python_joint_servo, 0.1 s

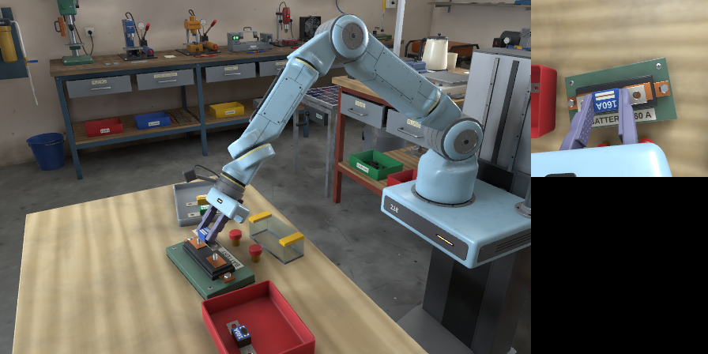R joints 18 47 22 92 -68 5 -135, 747 -12 938, 66 12 -75, 17 -99 0, 31. Torso joints 527. Base. Camera 946 729 1399, -38 -82 -42, -90 43 -2
arm.servo_j([0.309, 0.827, 0.386, 1.614, -1.178, 0.085, -2.348])
arm.gripper.move(0.031)
torso.move(0.527)
base.move(0.000, 0.000, 0.000)

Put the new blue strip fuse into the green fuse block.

arm.servo_j([0.303, 0.834, 0.383, 1.607, -1.178, 0.086, -2.344])
arm.gripper.move(0.000)
